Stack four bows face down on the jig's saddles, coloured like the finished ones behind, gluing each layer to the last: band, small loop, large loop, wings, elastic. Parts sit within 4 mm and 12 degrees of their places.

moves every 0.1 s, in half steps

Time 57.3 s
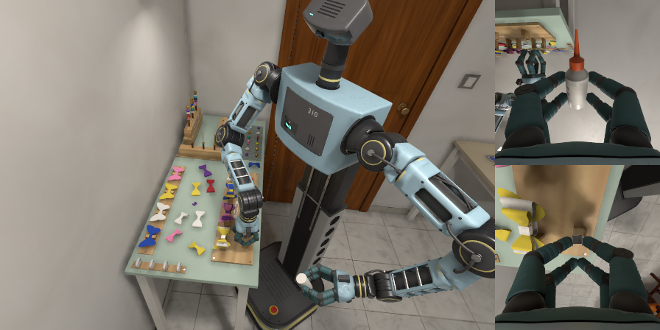C541 R513722398500600502600500503013t518486631i519515631m481507630r481494630e493657471 L559701347406531515484500401027t519521631i519477631m481478631r481521631e626610326

R504564496496534500500e508500485
R500542502e499496490
Re497496494
hold
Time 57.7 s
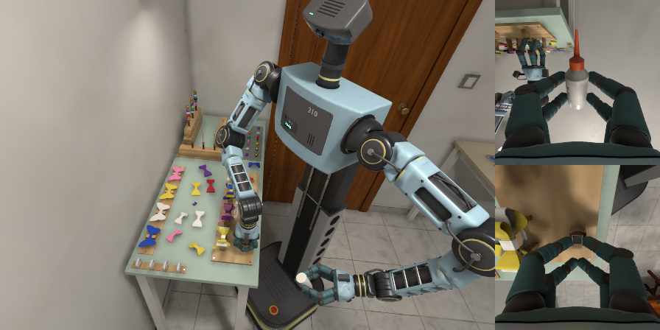C541 R514729397500600500600500493013t518486631i519515631m481507630r481494630e494657469 L559701348406531515484500401027t519521631i519477631m481478631r481521631e626610326

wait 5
R500498504
hold
hold
R500500504
hold
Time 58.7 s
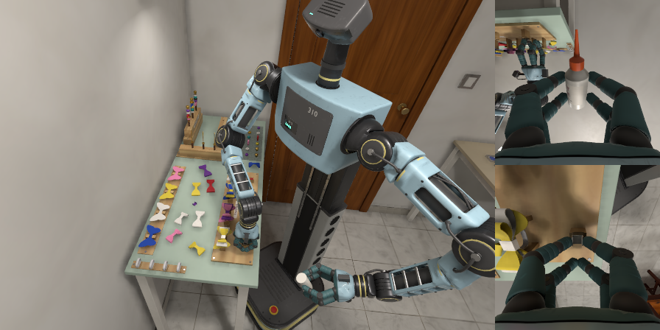C541 R514729398500600500600500493013t518486631i519515631m481507630r481494630e494657470 L559701347406531515484500401027t519521631i519477631m481478631r481521631e626610326

hold
R500502504
R502504504
R502504504
R502504504
